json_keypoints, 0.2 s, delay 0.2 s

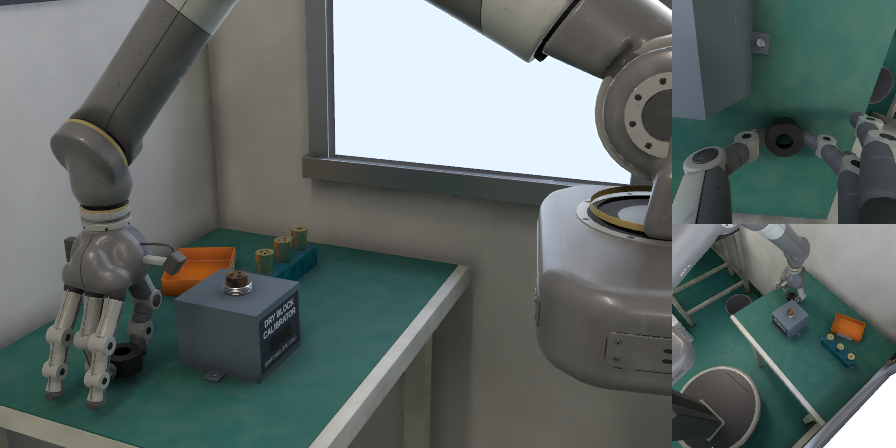R 675 -96 884, 0 0 -100, 14 99 0, 41, tips 0 -33 175, 30 95 177, 0 32 177, -30 95 176. Camera 185 715 1377, 23 -91 -33, -97 -24 -2
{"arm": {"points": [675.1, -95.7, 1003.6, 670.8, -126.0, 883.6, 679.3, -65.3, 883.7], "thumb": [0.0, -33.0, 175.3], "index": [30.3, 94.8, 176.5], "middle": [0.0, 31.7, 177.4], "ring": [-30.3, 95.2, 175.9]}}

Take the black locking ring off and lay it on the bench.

{"arm": {"points": [673.7, -95.7, 992.6, 669.7, -126.6, 872.6, 678.4, -64.5, 872.7], "thumb": [0.0, -34.7, 175.4], "index": [30.3, 94.7, 176.6], "middle": [0.0, 33.5, 177.6], "ring": [-30.3, 95.5, 176.1]}}
